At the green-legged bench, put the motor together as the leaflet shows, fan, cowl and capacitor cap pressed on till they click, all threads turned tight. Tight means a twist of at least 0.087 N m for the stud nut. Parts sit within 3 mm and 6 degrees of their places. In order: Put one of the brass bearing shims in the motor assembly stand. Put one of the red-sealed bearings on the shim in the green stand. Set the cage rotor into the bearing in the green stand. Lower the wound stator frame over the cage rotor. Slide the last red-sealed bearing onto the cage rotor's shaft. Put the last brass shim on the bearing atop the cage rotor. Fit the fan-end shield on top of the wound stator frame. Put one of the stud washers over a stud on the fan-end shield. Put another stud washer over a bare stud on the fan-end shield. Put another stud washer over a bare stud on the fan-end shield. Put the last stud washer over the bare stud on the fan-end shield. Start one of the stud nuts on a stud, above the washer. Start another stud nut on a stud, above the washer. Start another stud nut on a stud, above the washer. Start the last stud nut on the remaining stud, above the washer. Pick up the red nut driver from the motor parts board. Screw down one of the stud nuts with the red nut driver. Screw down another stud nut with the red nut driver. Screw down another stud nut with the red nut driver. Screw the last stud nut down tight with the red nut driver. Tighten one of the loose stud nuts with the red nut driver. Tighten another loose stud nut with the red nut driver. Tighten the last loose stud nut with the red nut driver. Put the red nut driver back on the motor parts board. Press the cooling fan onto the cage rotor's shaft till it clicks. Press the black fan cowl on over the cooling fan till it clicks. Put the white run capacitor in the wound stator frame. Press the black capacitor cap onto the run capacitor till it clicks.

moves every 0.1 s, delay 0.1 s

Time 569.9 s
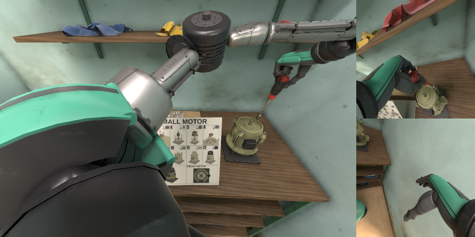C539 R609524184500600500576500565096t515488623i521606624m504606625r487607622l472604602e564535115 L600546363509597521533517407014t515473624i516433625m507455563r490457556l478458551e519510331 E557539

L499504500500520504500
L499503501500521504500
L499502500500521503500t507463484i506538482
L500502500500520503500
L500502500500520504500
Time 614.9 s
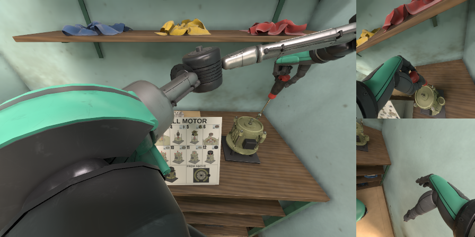C539 R609524184500600500576500565096t515488623i521606624m504606625r487607622l472604602e564535115 L599545363512597522534516407014t515474624i515434625m507455563r490457556l478458551e520526334 E557539

L498506501500519503500
L499503501500520504500
L499503501500520504500
L500503501500520504500
L500503502499520504500
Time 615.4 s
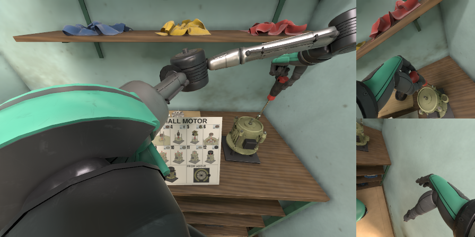C539 R609524184500600500576500565096t515488623i521606624m504606625r487607622l472604602e564535116 L599547363513598518501518402014t515474624i515434625m507455563r490457556l478458551e513528340 E557539

L501502503499520504500
L500502503500520503500
L500503502500520503500
L500503501500520504500
L500503501499520504500
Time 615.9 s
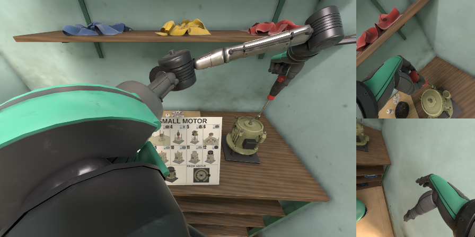C539 R609524184500600500576500565096t515488623i521606624m504606625r487607622l472604602e564535116 L600547364513598513466517407014t515474624i515434625m507455563r490457556l478458551e504529344 E557539

L500503502499520504500
L501503502499520504500
L501503502500520504500
L500503502500520504500
L500503502500520504500
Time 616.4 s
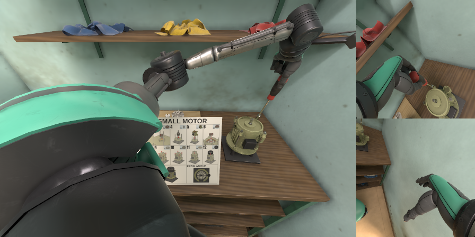C539 R609524184500600500576500565096t515488623i521606624m504606625r487607622l472604602e564535116 L600547364510599510436514425014t515474624i515434625m507455563r490457556l478458551e498530346 E557539

L500503502499520504500
L500503502499520504500
L501503502499520504500
L501502501500520503500
L500501500500519503500
